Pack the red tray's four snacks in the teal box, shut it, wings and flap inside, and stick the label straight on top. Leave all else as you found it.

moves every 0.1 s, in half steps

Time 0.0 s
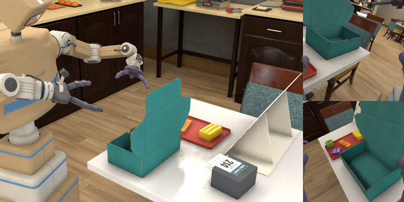C526 R448636538584529545538527411126t500426646i500574647e360627461 L477665646500507400406467498126t500575646i500426647e420657723

R498498498 L498496498
R498494500 L498494498
R496486501e504498501 L496486501e504492497
R496476501e505494503 L496476501e503484495
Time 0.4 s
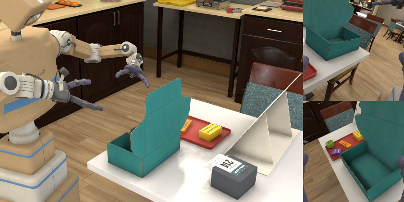C526 R448635539584529545538527411126t500426646i500574647e361626461 L477664646500507400406467498126t500575646i500426647e420657723

R496468499e503486504 L496468499e503472495
R498460498e503476504 L498460498e503464495
R498452498e505468503 L498450498e506458497
R498446500e507462505 L496444499e506460497
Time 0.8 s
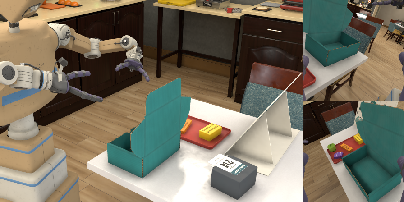C526 R448627538584529545538527411126t500426646i500574647e361621461 L477656646500507400406467498126t500575646i500426647e421650722

R498446500e507462503 L496446501e504460497
R498452500e503466504 L498454500e504460497
R496456499e501468504 L498456498e504458497
R496456499e500466502 L498456498e504458497
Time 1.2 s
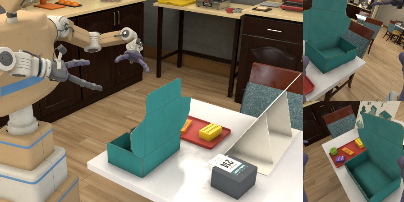C526 R448616538584529545538527411126t500426646i500574647e362613462 L477645646500507400406467498126t500575646i500426647e421641721

R498456500e502464502 L496454499e504460497
R498458500e503466504 L496456499e504460497
R498456498e500466502 L498456498e504458497
R496458499e500466502 L498458500e504458497
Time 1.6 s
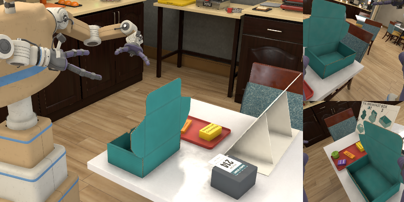C526 R448607538584529545538527411126t500426646i500574647e362605463 L478636646500507400406467498126t500575646i500426647e421633721

R496456499e502466502 L496454501e504458497
R498458500e502466502 L496456499e502460498
R498456500e502466502 L498456498e504460497
R498458498e500466502 L498458498e504460497
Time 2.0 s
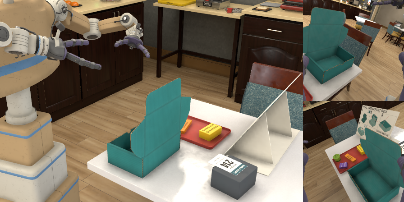C526 R448598539584529545538527411126t500426646i500574647e362597463 L478627646500507400406467498126t500575646i500426647e421624721

R498458498e500466502 L496456499e504458497
R496454499e503464504 L496454499e504456497
R496452501e505462503 L496452501e504456497
R498454500e502462502 L496452501e504456497
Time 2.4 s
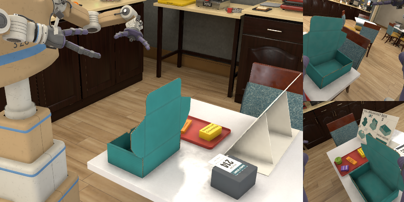C526 R448589539584529545538527411126t500426646i500574647e363589464 L477618646500507400406467498126t500575646i500426647e421615720

R498452498e502462502 L498452498e504456497
R496454499e502464502 L498456498e504458497
R496456499e503466504 L498456498e504458497
R498460498e503468504 L496458499e504458497
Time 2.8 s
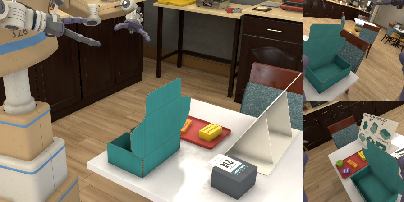C526 R448579538584529545538527411126t500426646i500574647e363581464 L478609646500507400406467498126t500575646i500426647e422606720

R498466500e501472504 L496464499e504460497
R496472501e501480504 L496472501e504468497
R496482499e503492504 L496482499e504482497
Le504494497
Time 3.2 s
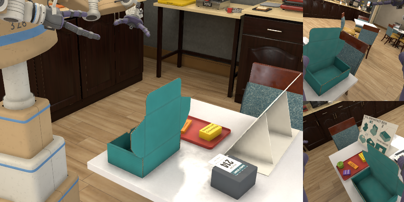C526 R448575538584529545538527411126t500426646i500574647e363576465 L477604646500507400406467498126t500575646i500426647e422599719

L498496498
hold
hold
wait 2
R498498498504502501500
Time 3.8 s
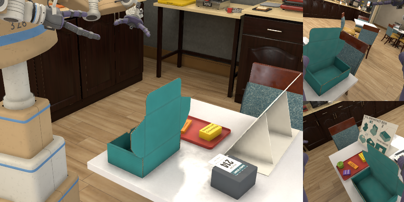C526 R448575538584529545538527411126t500426646i500574647e363576465 L478604646500507400406467498126t500575646i500426647e422599719

R499502496509504506500
R501504494516506509500
R501506492523510514500
R500510490528512517500
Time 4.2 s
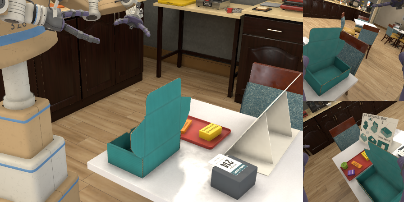C526 R449576537584530544531539414126t500426646i500574647e362577465 L478604646500507400406467498126t500575646i500426647e422599719

R502512489532514520500e503514504
R504514487539518523500
R505518485546522528500
R505522483551522531500
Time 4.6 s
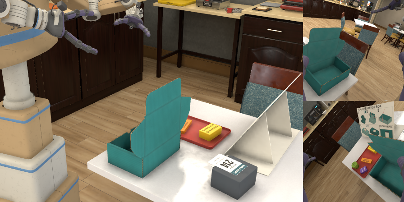C526 R450580535584533542511566426126t500426646i500574647e362579465 L478604646500507400406467498126t500575646i500426647e422599719

R503524481555526535500e496518503
R504528479559530536500e497522505
R504530479564534539500e496520503
R504534477568536540500e495518505
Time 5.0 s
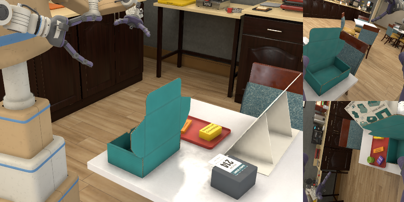C526 R452587531584538540477590463126t500426646i500574647e361583465 L478604646500507400406467498126t500575646i500426647e422599719

R504536477571538542500e492520503
R502540475575542545500e493520505
R499544474578546547500e493520505
R499544474578548547500e493520505
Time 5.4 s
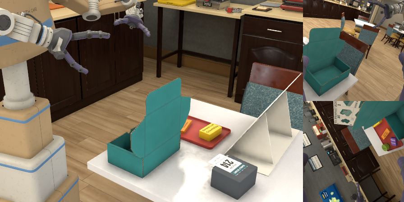C526 R453595526582543538449584517126t500426646i500574647e358587466 L478604646500507400406467498126t500575646i500426647e422599719

R497548472582552548500e491520506
R495550472582554548500e489522506
R493552473582556548500e489522506
R491554473582558548500e489520506
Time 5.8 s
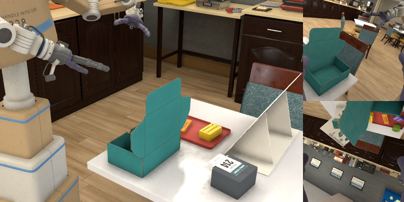C526 R452607520579551534448526581126t500426646i500574647e355592467 L478604646500507400406467498126t500575646i500426647e422599719

R487556474582562548500e489520508
R485554474580564548500
R483556475580564546500
R481556475575564545500
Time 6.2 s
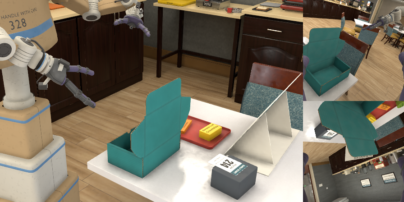C526 R450620514574559532493460591126t500426646i500574647e352596469 L478604646500507400406467498126t500575646i500426647e422599719

R479558475576568547500
R478554478571568544500
R476554480569568542500
R474552480565566541500
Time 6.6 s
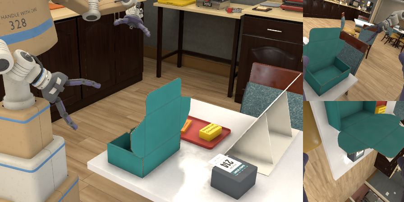C526 R446631510570565530544429554126t500426646i500574647e348599470 L478604646500507400406467498126t500575646i500426647e422599719

R472552483563566541500
R470548483558564538500
R470546483553562535500
R471544485549560534500
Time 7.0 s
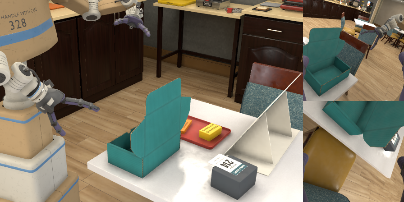C526 R440644505562573529578439484126t500426646i500574647e344602471 L478604646500507400406467498126t500575646i500426647e422599719

R471540487545556532500
R473536489540554529500
R473534489535550526500
R474530491531544525500
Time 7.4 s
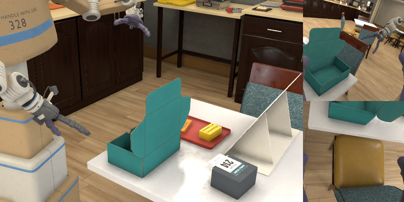C526 R434653503557577528572469438126t500426646i500574647e341604473 L478604646500507400406467498126t500575646i500426647e422599719

R476524492528540521500
R479522494524536518500
R483518495519530515500
R485514497514522512500
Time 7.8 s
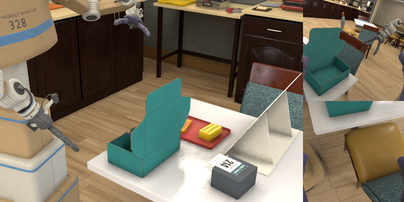C526 R430659501553580528555492417126t500426646i500574647e339606474 L477604646500507400406467498126t500575646i500426647e422599719

R487510496512518510500
R491506498507512507500e500496498
R494502499505506503500
hold
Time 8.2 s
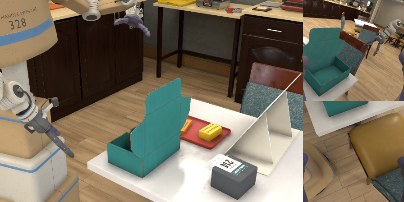C526 R428661501552581528547500412126t500426646i500574647e339605474 L478604646500507400406467498126t500575646i500426647e422599719

hold
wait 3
R496496499
hold
hold
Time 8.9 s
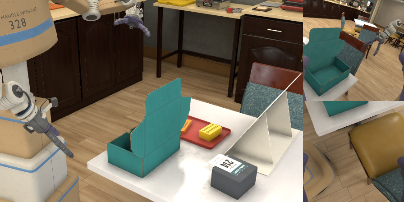C526 R428660501552581528547500412126t500426646i500574647e338605474 L478604646500507400406467498126t500575646i500426647e422599719

Rt500502500i500498500 L495512497508498499500t500498500i500503500
Rt500512500i500488500 L495530493516496497500t500488500i500512500e492492512
L494546487524496496500t500488500i500512500
Rt500510499i500490499 L493560483531494494500t500490500i500511500
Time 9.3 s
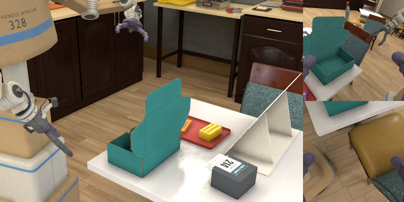C526 R428660501552581528547500412111t500436646i500564647e338605474 L477611644502517401405469493111t500564646i500436647e420598721

Rt500507499i500491499 L493568483536492495500t500493500i500509500
R498498500500502500500t500506500i500496500 L495570483536492495500t500494500i500504500
Ri500499500 L494570481535492493500t500495500i500504500
Rt500501501i500489501 L492570481537492493500t500503500i500505500
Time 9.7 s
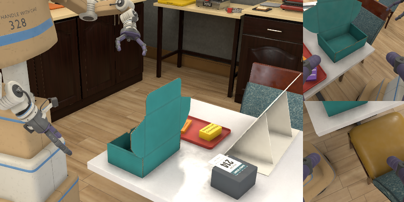C526 R428660501552581527547500412097t500443646i500557647e338605474 L477627640508541409405476480096t500556646i500444647e419600720

Rt500499500i500497500 L494570481537492493500t500495501i500518500
Rt500501500i500497500 L494570481535492493500t500500499i500502500
Rt500512500i500486500 L494572481538492495500t500489500i500511500
Rt500502500i500502500 L495568483538492495500t500500499i500492499
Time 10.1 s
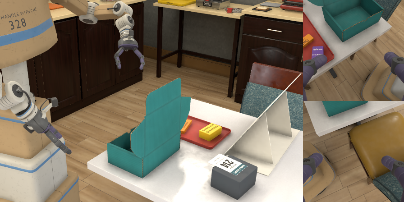C526 R428660501552581527547500412086t500447646i500549647e338605474 L476644636515564424405487470084t500553646i500453647e420603718

L494568481535492493500
R498496500 L493564483533492494500
L494550487526494495500t500502500i500496500
L496534491518496497500
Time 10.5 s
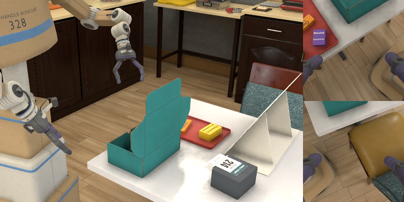C526 R428660501552581528547500412091t500446646i500553647e338605474 L475659633521579443407499463092t500555646i500446646e423608711

L497514496510498498500
hold
hold
L498498500
R498498500
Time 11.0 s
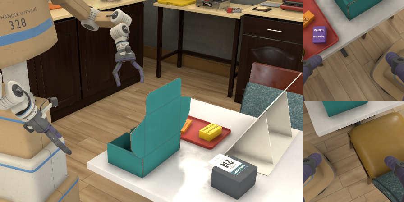C526 R428660501552581528547500412091t500445646i500554647e338605474 L475660632522581445407500463093t500555646i500446647e424609710

E493505
E477519
E461531
E461532
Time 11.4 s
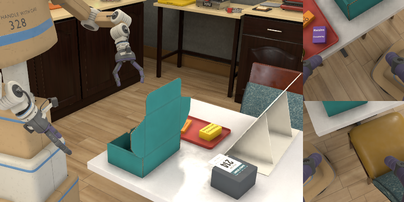C526 R428660501552581528547500412091t500445646i500554647e338605474 L476660632522581445407500463093t500555646i500446647e424609710

hold
hold
hold
hold
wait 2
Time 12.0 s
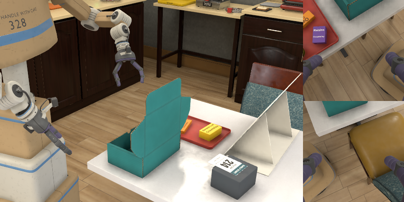C526 R428660501552581528547500412091t500445646i500554647e338605474 L476660632522581445407500463093t500555646i500446647e424609710

hold
B501502499
B503507497
B506515494
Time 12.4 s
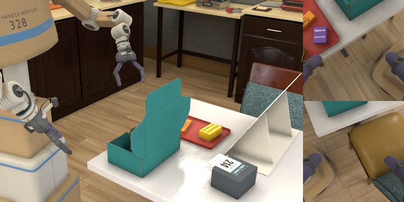C526 R428660501552581527546500411091t500445646i500554647e339605475 L477660633522581445407500463093t500555646i500446647e426609710

B509524490
B513532487
B517540484
B519547481
